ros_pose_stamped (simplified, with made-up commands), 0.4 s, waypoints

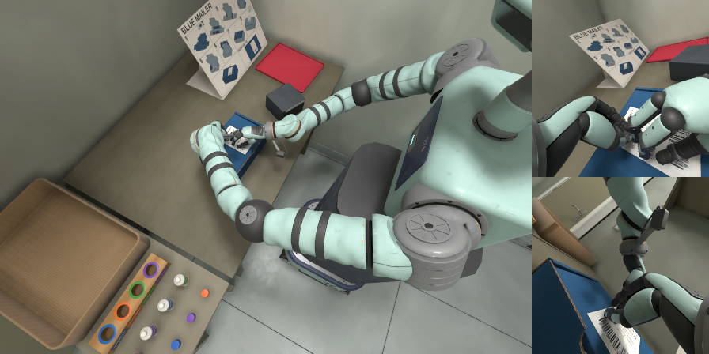R 550 31 839, 55 29 -79, 70 36 62, 8, tips 19 29 105, 18 49 105, 4 49 105. L 596 25 839, -22 -30 -93, -79 61 -1, 4, tips 13 -32 104, 18 -47 105, 3 -49 105. Base. Camera 272 418 1574, 16 -40 -91, -89 -46 5
right_pose: {position: {x: 0.5501, y: 0.0305, z: 0.8393}, orientation: {x: 0.491, y: 0.807, z: 0.282, w: 0.168}}
right_gripper: {position: 0.0077}
right_thumb: {thumb_x: 0.0190, thumb_y: 0.0285, thumb_z: 0.1047}
right_index: {index_x: 0.0178, index_y: 0.0487, index_z: 0.1052}
right_middle: {middle_x: 0.0037, middle_y: 0.0491, middle_z: 0.1050}
left_pose: {position: {x: 0.5963, y: 0.0248, z: 0.8391}, orientation: {x: 0.433, y: -0.882, z: 0.087, w: 0.165}}
left_gripper: {position: 0.0037}
left_thumb: {thumb_x: 0.0129, thumb_y: -0.0317, thumb_z: 0.1041}
left_index: {index_x: 0.0176, index_y: -0.0473, index_z: 0.1050}
left_middle: {middle_x: 0.0034, middle_y: -0.0486, middle_z: 0.1054}
base: {forward: 0.0000, left: 0.0000, turn_left: 0.000}

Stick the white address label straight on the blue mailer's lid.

right_pose: {position: {x: 0.5495, y: 0.0247, z: 0.8583}, orientation: {x: 0.492, y: 0.807, z: 0.278, w: 0.169}}
right_gripper: {position: 0.0271}
right_thumb: {thumb_x: 0.0081, thumb_y: 0.0110, thumb_z: 0.1057}
right_index: {index_x: 0.0178, index_y: 0.0527, index_z: 0.1052}
right_middle: {middle_x: 0.0037, middle_y: 0.0531, middle_z: 0.1050}
left_pose: {position: {x: 0.5974, y: 0.0240, z: 0.8365}, orientation: {x: 0.433, y: -0.881, z: 0.084, w: 0.171}}
left_gripper: {position: 0.0130}
left_thumb: {thumb_x: 0.0133, thumb_y: -0.0314, thumb_z: 0.1043}
left_index: {index_x: 0.0175, index_y: -0.0473, index_z: 0.1050}
left_middle: {middle_x: 0.0024, middle_y: -0.0656, middle_z: 0.1114}
base: {forward: -0.0001, left: 0.0000, turn_left: 0.000}
